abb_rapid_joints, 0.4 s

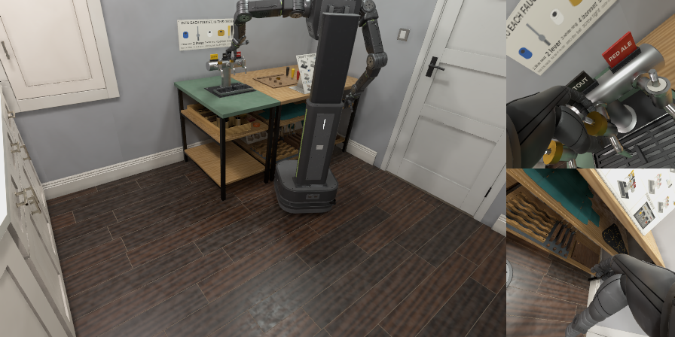R joints -40 13 0 83 1 -11 -2, 163 -298 723, -7 -19 -98, 99 13 -10, 81, tips 13 -10 103, 18 89 104, 3 90 105, -11 90 102, -24 88 86. L joints 56 84 -93 88 41 -33 78, 436 568 993, -1 -1 -100, -80 -60 2, 39, tips 13 -14 105, 20 -65 105, 5 -65 106, -8 -34 55, -18 -33 50. Torso joints 926. Base. Camera -1841 671 1515, 83 -11 -55, -10 -99 5
T_ROB_R: MoveAbsJ [-39.8,12.6,0.2,83.4,1.3,-11.5,-2.0], vmax, fine, tool0;
T_ROB_R: g_MoveTo 80.6;
T_ROB_R: Set_thumb [12.6,-10.4,103.3];
T_ROB_R: Set_index [17.7,89.0,104.2];
T_ROB_R: Set_middle [3.4,89.7,105.3];
T_ROB_R: Set_ring [-10.5,90.0,102.2];
T_ROB_R: Set_little [-23.6,87.9,85.7];
T_ROB_L: MoveAbsJ [55.8,83.8,-93.2,88.0,40.7,-33.3,77.8], vmax, fine, tool0;
T_ROB_L: g_MoveTo 38.6;
T_ROB_L: Set_thumb [12.6,-13.6,104.5];
T_ROB_L: Set_index [20.5,-65.0,105.5];
T_ROB_L: Set_middle [5.3,-64.6,105.6];
T_ROB_L: Set_ring [-8.0,-33.5,55.3];
T_ROB_L: Set_little [-17.8,-32.7,50.1];
Set_torso [925.7];
Set_base [0.0,0.0,0.0];

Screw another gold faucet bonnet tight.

T_ROB_R: MoveAbsJ [-39.8,12.6,0.2,83.5,1.3,-11.5,-2.0], vmax, fine, tool0;
T_ROB_R: Set_thumb [12.5,-10.3,103.3];
T_ROB_R: Set_index [17.8,89.0,104.3];
T_ROB_R: Set_middle [3.3,89.6,105.3];
T_ROB_R: Set_ring [-10.6,89.9,102.2];
T_ROB_R: Set_little [-23.7,87.8,85.8];
T_ROB_L: MoveAbsJ [61.8,73.6,-94.8,84.1,44.7,-68.6,115.3], vmax, fine, tool0;
T_ROB_L: g_MoveTo 38.4;
T_ROB_L: Set_thumb [12.5,-13.7,104.5];
T_ROB_L: Set_index [20.4,-64.8,105.5];
T_ROB_L: Set_middle [5.3,-64.2,105.6];
T_ROB_L: Set_ring [-8.0,-33.6,55.8];
T_ROB_L: Set_little [-17.4,-32.8,49.6];
Set_base [-0.1,0.2,0.0];
